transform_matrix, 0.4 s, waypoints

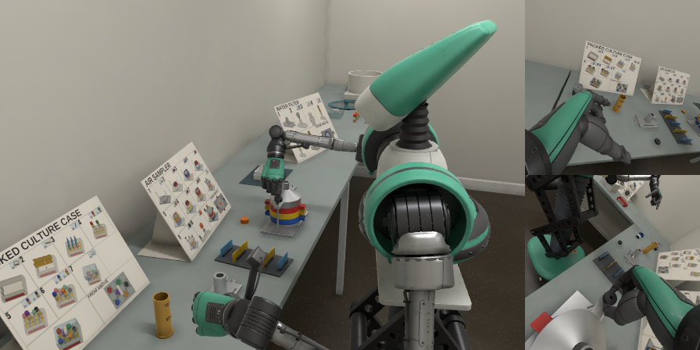R 378 -460 140, 0 0 -100, -3 100 0, 11, tips 16 30 124, 16 65 125, 6 45 62, -10 43 56, -22 42 51. L 377 285 242, 0 -82 -57, -100 1 -1, 68, tips 15 9 124, 15 -103 125, 6 -44 74, -10 -40 66, -21 -39 60. Base. Camera 155 1067 828, 17 -92 -36, -98 -18 -1
right matrix: -0.999 -0.032 0.005 0.378 -0.032 0.999 0.000 -0.460 -0.005 0.000 -1.000 0.140; gripper: 0.011; thumb: 0.016 0.030 0.124; index: 0.016 0.065 0.125; middle: 0.006 0.045 0.062; ring: -0.010 0.043 0.056; little: -0.022 0.042 0.051
left matrix: -0.012 -1.000 -0.003 0.377 -0.568 0.009 -0.823 0.285 0.823 -0.008 -0.568 0.242; gripper: 0.068; thumb: 0.015 0.009 0.124; index: 0.015 -0.103 0.125; middle: 0.006 -0.044 0.074; ring: -0.010 -0.040 0.066; little: -0.021 -0.039 0.060
base: 0.000 0.000 0.000

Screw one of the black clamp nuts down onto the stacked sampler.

right matrix: -1.000 -0.031 0.002 0.380 -0.031 1.000 0.001 -0.461 -0.002 0.001 -1.000 0.141; gripper: 0.000; thumb: 0.017 0.042 0.121; index: 0.018 0.053 0.121
left matrix: -0.011 -1.000 -0.004 0.378 -0.569 0.009 -0.823 0.284 0.823 -0.007 -0.569 0.242; thumb: 0.015 0.010 0.124; middle: 0.006 -0.044 0.073; little: -0.022 -0.039 0.060
